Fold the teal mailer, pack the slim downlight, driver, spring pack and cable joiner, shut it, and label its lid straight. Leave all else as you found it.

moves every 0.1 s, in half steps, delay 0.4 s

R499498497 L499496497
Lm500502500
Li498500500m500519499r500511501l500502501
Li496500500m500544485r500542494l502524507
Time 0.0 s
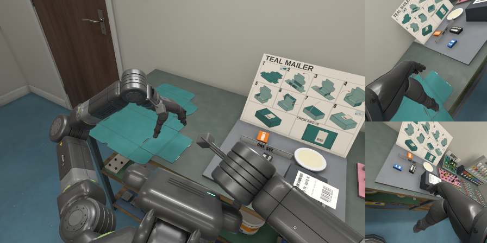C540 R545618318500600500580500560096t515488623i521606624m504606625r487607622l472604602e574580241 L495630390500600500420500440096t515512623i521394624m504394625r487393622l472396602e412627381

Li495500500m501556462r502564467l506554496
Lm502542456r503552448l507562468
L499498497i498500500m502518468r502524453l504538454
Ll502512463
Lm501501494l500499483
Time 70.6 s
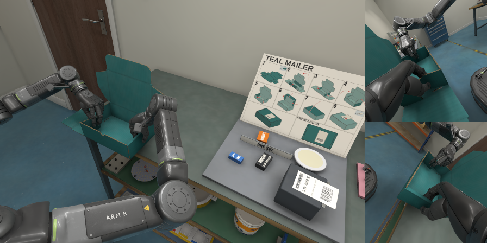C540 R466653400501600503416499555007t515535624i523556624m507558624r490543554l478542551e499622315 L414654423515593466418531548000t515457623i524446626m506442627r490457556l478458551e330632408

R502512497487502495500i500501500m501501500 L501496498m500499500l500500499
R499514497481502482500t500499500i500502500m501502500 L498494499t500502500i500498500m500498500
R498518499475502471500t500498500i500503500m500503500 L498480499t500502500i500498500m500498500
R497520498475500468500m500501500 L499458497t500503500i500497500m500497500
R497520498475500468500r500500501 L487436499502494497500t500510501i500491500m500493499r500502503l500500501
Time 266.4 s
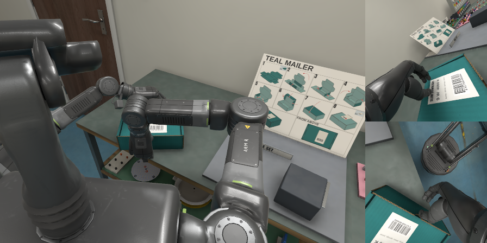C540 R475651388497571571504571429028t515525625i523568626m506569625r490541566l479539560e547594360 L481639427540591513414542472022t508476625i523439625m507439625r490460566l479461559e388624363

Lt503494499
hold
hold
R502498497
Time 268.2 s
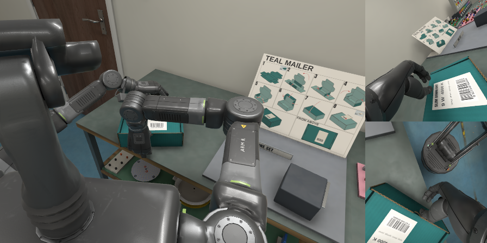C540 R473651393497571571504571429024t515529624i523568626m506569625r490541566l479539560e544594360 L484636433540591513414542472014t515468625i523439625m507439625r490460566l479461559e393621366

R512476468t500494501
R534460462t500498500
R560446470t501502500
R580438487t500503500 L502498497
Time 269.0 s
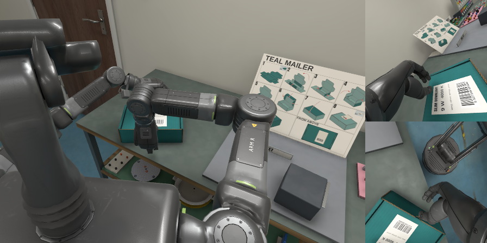C540 R481642392497570571504571430031t515523625i523568626m506569625r490541566l479539560e550591358 L485636437540591513414542472014t515468625i523439625m507439625r490460566l479461559e398618368

R592434506
R591436508
R586440507
R554460504
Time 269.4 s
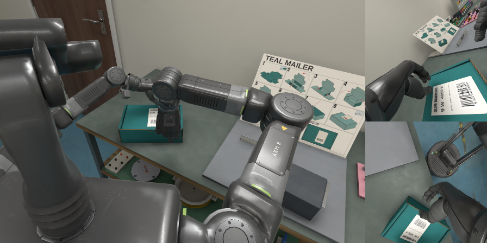C540 R500629393496571571504571429028t515525625i523568626m506569625r490541566l479539560e565584350 L486636437540591513414542472014t515468625i523439625m507439625r490460566l479461559e398618368

R521482501
hold
hold
hold
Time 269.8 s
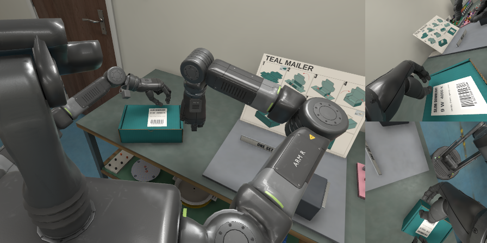C540 R518617395496571571503571429028t515525625i523568626m506569625r490541566l479539560e577581341 L486636437540591513414542472014t515468625i523439625m507439625r490460566l479461559e398618368

hold
hold
R497498498 L497496498
hold
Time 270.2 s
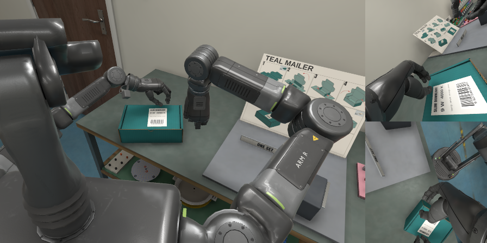C540 R519616395497571571504571429028t515525625i523568626m506569625r490541566l479539560e578581339 L486636437540591513414542472014t515468625i523439625m507439625r490460566l479461559e398618368

hold
L498496499
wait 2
L500512493500502500500
L502526489
L503532490500502500500
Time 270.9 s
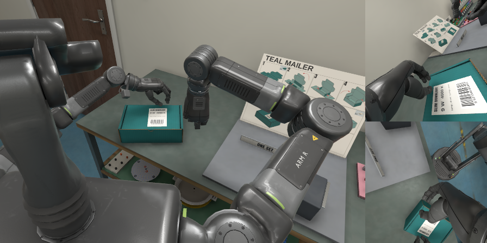C540 R519616395497571571504571429028t515525625i523568626m506569625r490541566l479539560e578580339 L486635438540591513414542472014t515468625i523439625m507439625r490460566l479461559e398618368

L502524492
R499496497 L502514485
L503512476
L502510462t502504501
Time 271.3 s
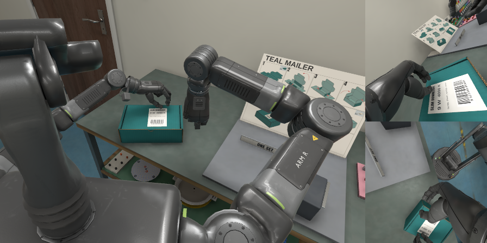C540 R519616395497571571504571429028t515525625i523568626m506569625r490541566l479539560e578580339 L486639436540591512414542473014t515468625i523439625m507439625r490460566l479461559e398620367

L502508450t503506501
L501508440t503507502
L501506440t503509502
L500504442t503510502
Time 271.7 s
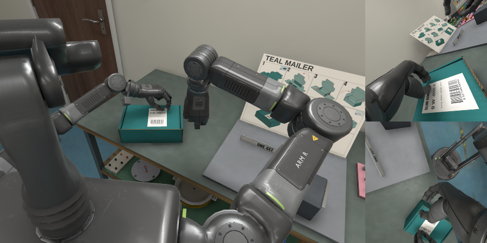C540 R519616395497571571504571429028t515525625i523568626m506569625r490541566l479539560e578580339 L486641434541590513414543473009t513463623i523439625m507439625r490460566l479461559e396622366

L499506443t503510502
L492506455t503510502
L482506468t502510503e469502489
L466506482t502510503
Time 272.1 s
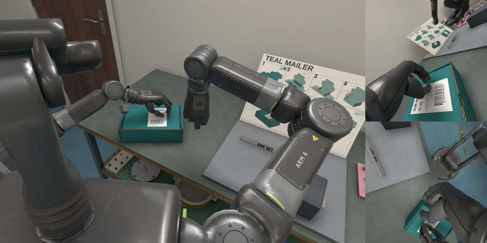C540 R519616395497571571504571429028t515525625i523568626m506569625r490541566l479539560e578580339 L487641423541590513414543473010t514463623i523439625m507439625r490460566l479461559e390625363

L452506490t501511503
L446506496
L451506501t498512502
L466506514t497512502
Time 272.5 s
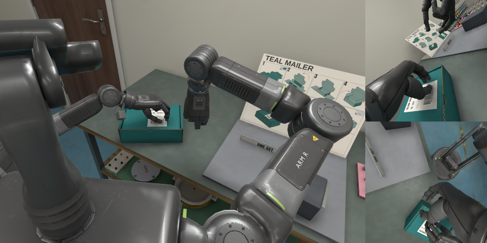C540 R519616395497571571504571429028t515525625i523568626m506569625r490541566l479539560e578580339 L485641415541590513414543473011t517465624i523439625m507439625r490460566l479461559e384626361

L479508527t496512502
L489506542t494512502
L492508553t492512502
L496508558t491512502
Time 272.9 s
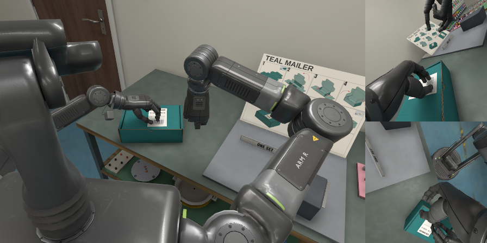C540 R519616395497571571504571429028t515525625i523568626m506569625r490541566l479539560e578581339 L476641415541590513414543473012t519466624i523439625m507439625r490460566l479461559e377626358

L496510558t491511501
L495512555t490511501
L495512551t490511501
L495512539t489511501
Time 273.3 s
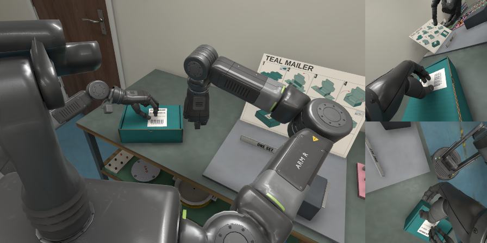C540 R519616395497571571504571429028t515525625i523568626m506569625r490541566l479539560e578581340 L474640423541590512414543473014t520467625i523439625m507439625r490460566l479461559e380625359

L496508526
L496490514t490511501
R498498499 L496472507e499478506
L497470501t495508501
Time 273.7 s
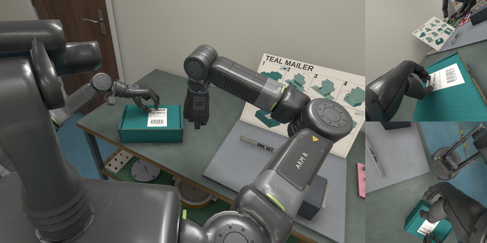C540 R519616395497571571504571429028t515525625i523568626m506569625r490541566l479539560e578581340 L474640434541590512414543473014t517468624i523439625m507439625r490460566l479461559e387623363

L498480496t504496500
Lt507491499
Lt507491499
Lt504494499
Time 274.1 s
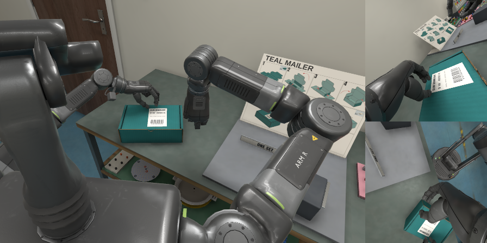C540 R519616395497571571504571429028t515525625i523568626m506569625r490541566l479539560e578581340 L474637437540591512413542473024t508477625i523439625m507439625r490460566l479461559e389621365

hold
hold
hold
hold
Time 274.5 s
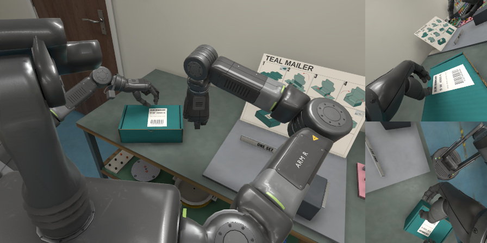C540 R519616395497571571504571429028t515525625i523568626m506569625r490541566l479539560e578580339 L474636436540591512413542473016t514469625i523439625m507439625r490460566l479461559e389619365

Rt500495500i500506500m500505501 L481470496t500506500i500494500m500494500
Rt500489500i500511500m500511501 L460442493t500512500i500488500m500488500
Rm500510500 L434436489t500517500i500484500m500484500
L416452485i500487500m500487500
L407462484
L404464485
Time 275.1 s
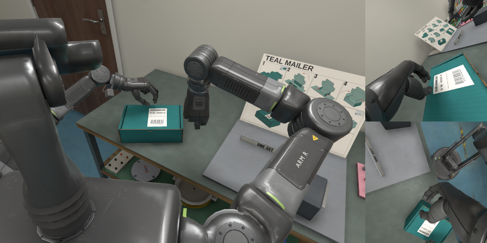C540 R519616395497571571504571429033t515523625i523571626m506571625r490541566l479539560e578580339 L471633436540591512413542473020t515470624i523436625m507436625r490460566l479461559e388619365

L407466484e444484476
L407466484
L410466483
L416466485
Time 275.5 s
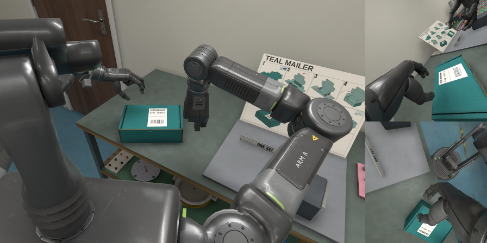C540 R518616395497571571504571429050t515515625i523579626m506579625r490541566l479539560e578580339 L455623433540591513414542473049t515485624i523421625m507421625r490460566l479461559e377616362

L446478489
L480490495
hold
hold
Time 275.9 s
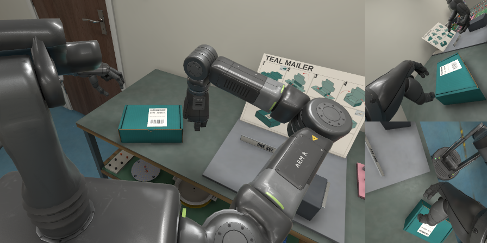C540 R518616395497571571504571429050t515514625i523579626m506579625r490541566l479539560e578580339 L436617431541591513414542473050t515485624i523420625m507420625r490460566l479461559e366613357

hold
hold
hold
hold
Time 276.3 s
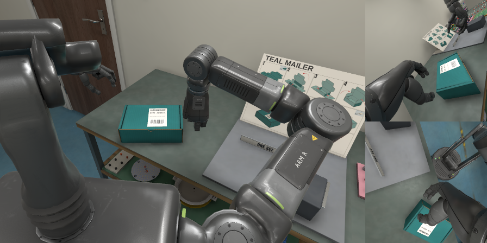C540 R518616395497571571504571429050t515514625i523579626m506579625r490541566l479539560e578580339 L431615430541591512413542473050t515485624i523420625m507420625r490460566l479461559e363612355

hold
hold
hold
hold
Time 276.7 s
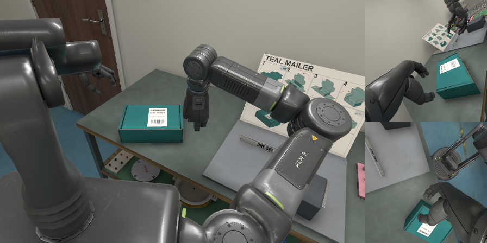C540 R518616395497571571504571429050t515514625i523579626m506579625r490541566l479539560e578580339 L431615430540591512413542473050t515485624i523420625m507420625r490460566l479461559e363612355

hold
hold
hold
hold
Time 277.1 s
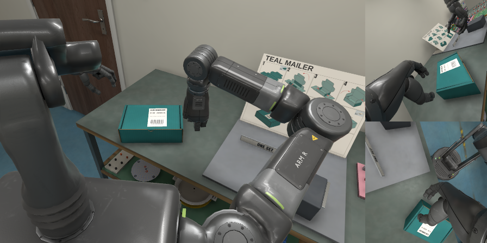C540 R518616395497571571504571429050t515514625i523579626m506579625r490541566l479539560e578580339 L431615430540591512413542473050t515485624i523420625m507420625r490460566l479461559e363612355

done
